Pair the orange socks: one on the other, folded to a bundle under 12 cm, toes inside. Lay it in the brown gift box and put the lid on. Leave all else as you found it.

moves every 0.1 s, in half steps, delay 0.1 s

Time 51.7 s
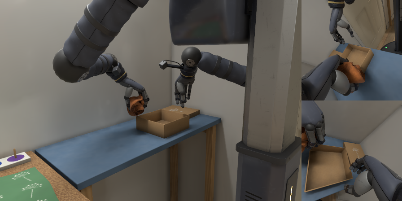C513 R527558485500600500490500600046t514516624i521577626m504577626r488578621l472580610e607533456 L480562484500600500403500475036t515479624i521429625m504427625r487433622l473431609e442511405

B500500487
B500500485
B500500484
B500500484
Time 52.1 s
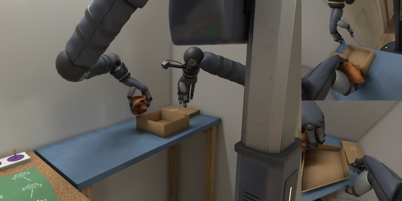C513 R530558486500600500495500600046t514516624i521577626m504577626r488578621l472580610e610533454 L483562487500600500402500479036t515479624i521429625m504427625r487433622l473431609e442511410

B500500484
B500500484
B500500484
B500500485
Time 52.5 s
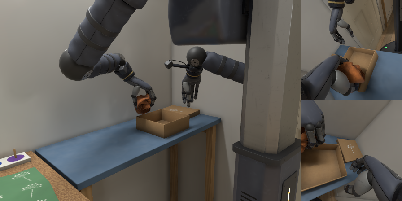C513 R535558487500600500500500600046t514516624i521577626m504577626r488578621l472580610e612533451 L488562490500600500401500484036t515479624i521429625m504427625r487433622l473431609e443511415

B500500487
B500500490
B500500492
B500500494
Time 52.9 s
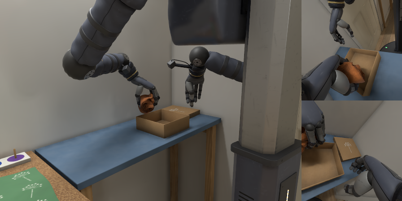C513 R538558487500600500503500600046t514516624i521577626m504577626r488578621l472580610e614533449 L491562493500600500401500487036t515479624i521429625m504427625r487433622l473431609e443511419

B500500496
hold
B500500498
B500500496
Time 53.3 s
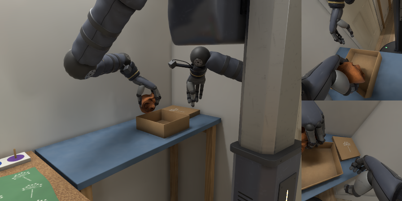C513 R539558487500600500504500600046t514516624i521577626m504577626r488578621l472580610e614533448 L492562493500600500401500488036t515479624i521429625m504427625r487433622l473431609e443511420

B500500493
B500500490
B500500488
B500500486
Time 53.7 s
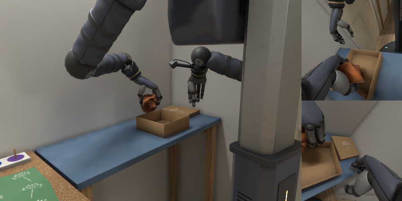C513 R541558488500600500507500600046t514516624i521577626m504577626r488578621l472580610e615533446 L494562494500600500400500491036t515479624i521429625m504427625r487433622l473431609e444511422

B500500485
B500500484
B500500483
B500500483
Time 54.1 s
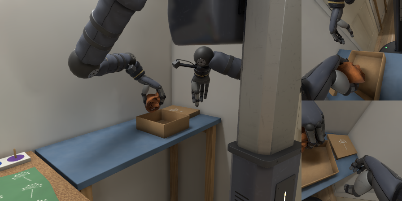C513 R545558488500600500511500599046t514516624i521577626m504577626r488578621l472580610e617533443 L498562497500600500400500495036t515479624i521429625m504427625r487433622l473431609e445511428

B500500484
B500500485
B500500486
B500500488
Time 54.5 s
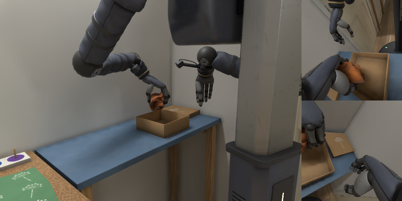C513 R549558488500600500516500599046t514516624i521577626m504577626r488578621l472580610e619533440 L503562499500600500400500500036t515479624i521429625m504427625r487433622l473431609e446511433

B500500490
B500500492
B500500494
hold
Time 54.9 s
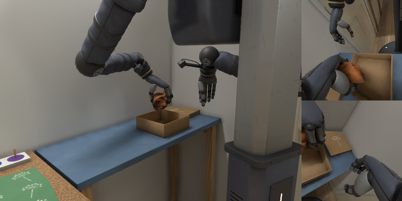C513 R551558488500600500519500598046t514516624i521577626m504577626r488578621l472580610e620533438 L506562501500600500400500503036t515479624i521429625m504427625r487433622l473431609e447511435

B500500499
B500500498
B500500495
B500500492
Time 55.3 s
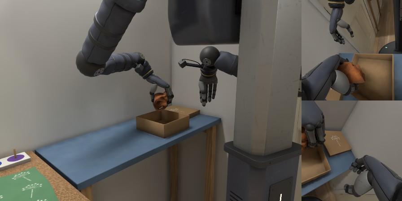C513 R552558488500600500520500598046t514516624i521577626m504577626r488578621l472580610e620533437 L507562501500600500400500504036t515479624i521429625m504427625r487433622l473431609e447511436

B500500489
B500500487
B500500486
B500500485
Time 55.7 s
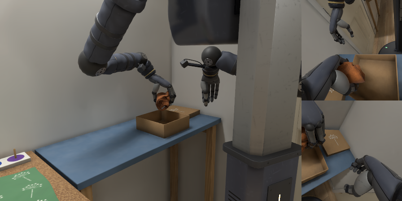C513 R555558488500600500523500597046t514516624i521577626m504577626r488578621l472580610e622533435 L510562503500600500400500507036t515479624i521429625m504427625r487433622l473431609e449511440

B500500484
B500500484
B500500484
B500500484
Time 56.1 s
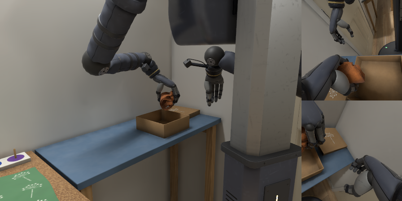C513 R559558488500600500528500596046t514516624i521577626m504577626r488578621l472580610e623533431 L515562504500600500401500512036t515479624i521429625m504427625r487433622l473431609e451511445

B500500484
B500500486
B500500488
B500500490
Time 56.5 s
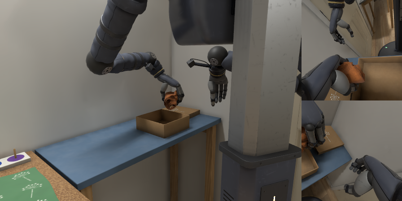C513 R563558487500600500532500595046t514516624i521577626m504577626r488578621l472580610e624533428 L520562506500600500401500517036t515479624i521429625m504427625r487433622l473431609e452511449

B500500493
B500500495
hold
B500500498
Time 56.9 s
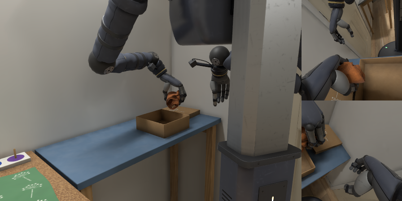C513 R564558487500600500534500594046t514516624i521577626m504577626r488578621l472580610e625533427 L522562506500600500402500519036t515479624i521429625m504427625r487433622l473431609e453511451

B500500495
B500500490
B500500487
B500500486
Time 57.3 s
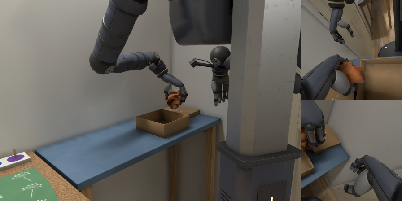C513 R566558487500600500536500593046t514516624i521577626m504577626r488578621l472580610e625533425 L524562507500600500402500521036t515479624i521429625m504427625r487433622l473431609e455511453

B500500487
B500500490
hold
hold
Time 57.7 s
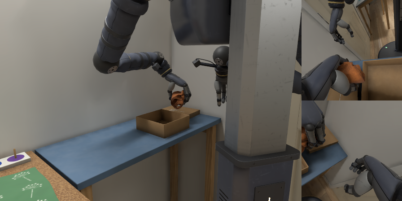C513 R569558486500600500539500592046t514516624i521577626m504577626r488578621l472580610e626533423 L527562508500600500403500524036t515479624i521429625m504427625r487433622l473431609e456511456

B500500500
hold
R498506505499492498500 L493500495500488500500
R494518514499480494500 L483502484500468500500
R489526519498472492500 L475502477500454500500
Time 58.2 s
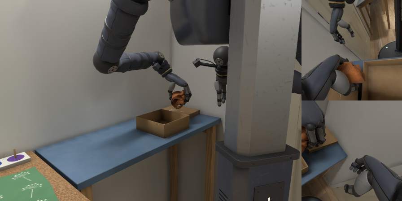C513 R569559487501600499535500594046t514516624i521577626m504577626r488578621l472580610e627533425 L526563507500600500402500517036t515479624i521429625m504427625r487433622l473431609e453512452

R488526520498470492500 L472502476500450500500
R488526520499470494500 L473502478500450500500
R489526522499470494500 L475504477500450500500
R491526522498470492500 L477504478500450500500
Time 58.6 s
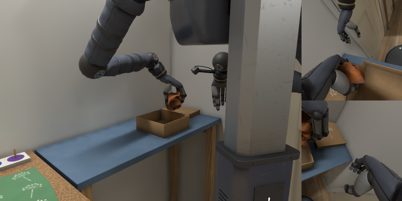C513 R566565491508600499513500599046t514516624i521577626m504577626r488578621l472580610e631532431 L520563502500600500402500480036t515479624i521429625m504427625r487433622l473431609e444514439

R490526521500470491500 L476502479500450500500
R489526519499470494500e518492536 L473502478500450500500
R489526519499470494500 L473502478500450500500
R490526521498470492500 L475506477500450500500
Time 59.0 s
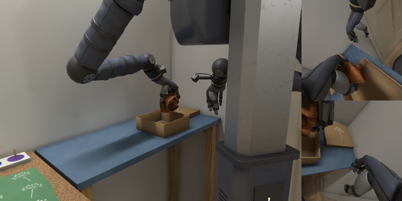C513 R565571496514599500490501599046t514516624i521577626m504577626r488578621l472580610e634530438 L515564497500600500417500445036t515479624i521429625m504427625r487433622l473431609e440517425

R489526522498470492500 L475512477500450500500
R491522518499474494500 L479530481500460500500
R494514510501484497500 L486552487500474500500
R497508504500492500500 L494564492501486502500
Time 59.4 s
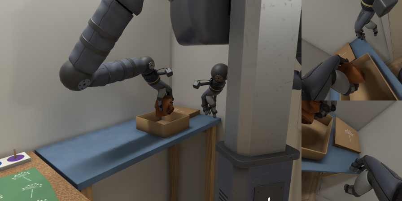C513 R563576500519598503470503595046t514516624i521577626m504577626r488578621l472580610e635529444 L510568493501600500439500421036t515479624i521429625m504427625r487433622l473431609e442520414

L496564497
L500556500
L500548500
L500532500t500502501i500497501m500498501r500497500l500498500
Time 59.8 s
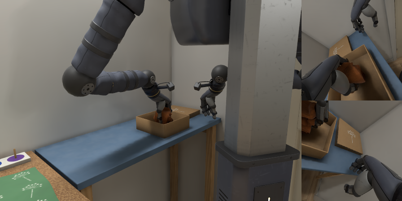C513 R562577501519598503468503595046t514516624i521577626m504577626r488578621l472580610e636529444 L509582493500600500442500418036t515479624i521429625m504427625r487433622l473431609e445523412

L500514500500500500500t500509501i500490501m500491501r500488501l500490501
Lt500515500i500483500m500485500r500483501l500482500
Lt500515500i500484500m500485500r500480500l500482499
hold
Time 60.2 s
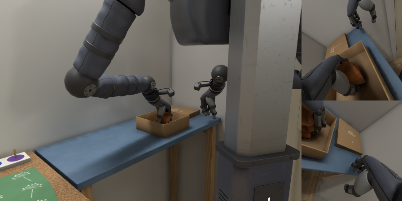C513 R562577500519598503468503595046t514516624i521577626m504577626r488578621l472580610e636529444 L509585493500600500442500418059t515489625i521416626m504416625r487419623l472417610e445523412

Lr500493499l501496499
Ll500497499
Lt500501500m500499500r500499500l500497499
L500478500r500499500
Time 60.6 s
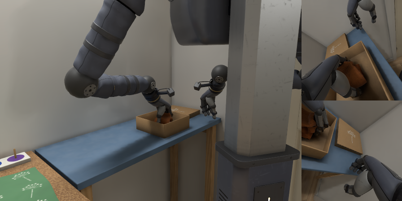C513 R562577500519598503468503595046t514516624i521577626m504577626r488578621l472580610e636529444 L509585493500600500442500418072t515497625i521410626m504409625r487409622l472408608e445523412

L500446500t500502500i500498500m500498500r500498500l500498499
L498422501498498501500
L499412503498496501500
L496424513496484500500
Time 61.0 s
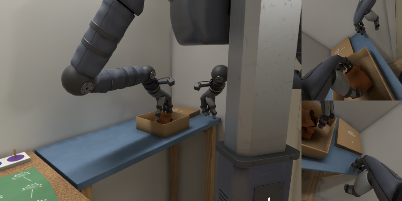C513 R562577500519598503468503595046t514516624i521577626m504577626r488578621l472580610e636529444 L509569493500600500444500417076t514499625i521408626m504408625r487407622l473409608e442521413

L491446527489468501500
L488466538487456502500
L483480542487450505500
L483486542484446504500
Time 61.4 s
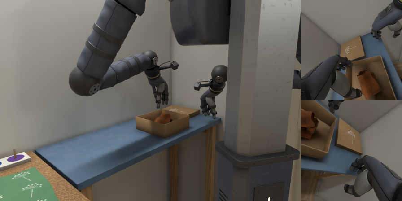C513 R562577500519598503468503595046t514516624i521577626m504577626r488578621l472580610e636529444 L506561500499600491471491405076t514499625i521408626m504408625r487407622l473409608e449525420

L483486542486446503500
L483488540487450505500
L485490537487456505500
L491492527492468502500
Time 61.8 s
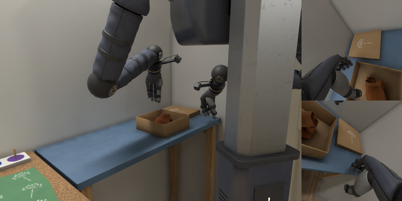C513 R562577500519598503468503595046t514516624i521577626m504577626r488578621l472580610e636529444 L503558508503598481509480402076t514499625i521408626m504408625r487407622l473409608e459528430

L497496511
hold
hold
Li500500499
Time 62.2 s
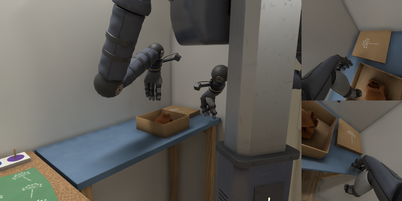C513 R562577500519598503468503595046t514516624i521577626m504577626r488578621l472580610e636529444 L502558510504598480515479403076t514499625i521408626m504408625r487407622l473409608e461528431

Lt507497501i500496499m500499500
R501500502 Lt535477498i501481494m500488500r500495500l499496499
Lt555450485i503466487m500468496r499485498l497494498
Lt549428466i504464482m500455488r497464489l492481490
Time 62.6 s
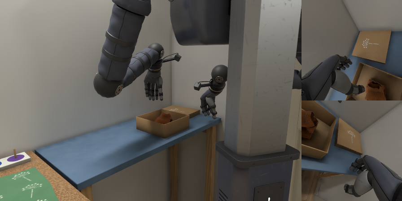C513 R562577501519598503468503595046t514516624i521577626m504577626r488578621l472580610e636529444 L502558510504598480515480403072t549478623i522389620m504394626r487401622l472405607e461528431

Lt512422454i504473482m501455478r496461483l490477484
Lt487444464i503484487m501472481r497471484l491478482
Lm500490492r498488491
Lt489491495i501496496m500502502r499492493l497492491
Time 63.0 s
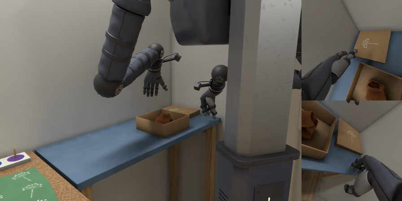C513 R562577501519598503468503595046t514516624i521577626m504577626r488578621l472580610e636529444 L502558510504598480515480403031t562401577i527360601m505350605r483362604l462382591e461528431

Lt497503506i501507506m500530519r500508505l498497496
Lt492511513i502514512m500585511r503557518l502524514
Lt484517516i502527519m501603469r506598492l511567509
Lt478518512m501573441r507587450l517580475
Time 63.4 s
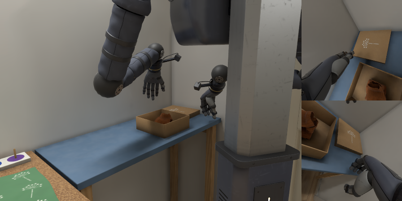C513 R562577501519598503468503595046t514516624i521577626m504577626r488578621l472580610e636529444 L502558510504598480515480403000t550409589i529374613m504435616r487419620l465409605e461528431

Lt482510505m501525449r503544439l513554451
Lt491505502i500507503m500502478l507517460
Lt497502500m500500494l503500485
Lt500503501l501499495
